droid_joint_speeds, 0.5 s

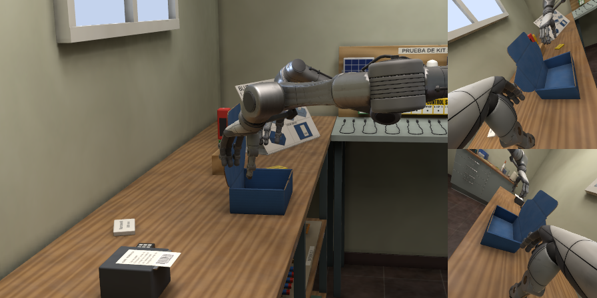R joints 47 41 -13 76 84 -85 -46, 740 -295 139, 6 15 -99, 36 92 16, 80, tips 11 3 134, 25 99 136, 7 99 136, -12 100 132. L joints 74 63 -75 97 93 -36 -3, 739 205 172, 9 -11 -99, -64 76 -14, 74, tips 11 -6 134, 25 -96 136, 6 -96 135, -11 -97 132. Torso joints 721. Base. Camera 423 1776 566, 22 -95 -21, -98 -22 -3

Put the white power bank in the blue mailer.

[0.00, 0.00, 0.00, 0.00, 0.00, 0.00, 0.00, 0.23, 0.000, 0.000, 0.000, 0.000, 0.000, 0.000, 0.000, 0.000, 0.000, 0.000, 0.000, 0.000, -0.18, -0.10, 0.01, -0.12, -1.29, -0.22, 1.70, 0.29, 0.000, 0.000, 0.000, 0.000, 0.000, 0.000, 0.000, 0.000, 0.000, 0.000, 0.000, 0.000, 0.000, 0.000, 0.000, 0.000]
